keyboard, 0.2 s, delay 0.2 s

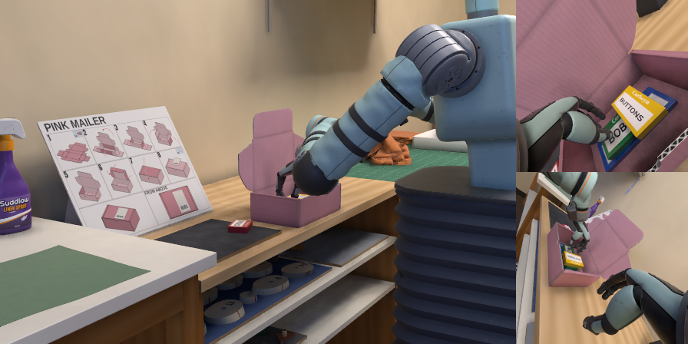R 251 312 1840, -18 98 -2, -98 -18 -12, 40, tips 13 13 105, 18 66 105, 4 66 105. L 80 391 1672, 0 100 0, 84 0 -54, 8, tips 13 -37 105, 18 -73 106, 3 -42 106. Base. Camera 1196, 0 19 98, 100 0 0

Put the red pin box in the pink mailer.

L> x4 index 0 4 0
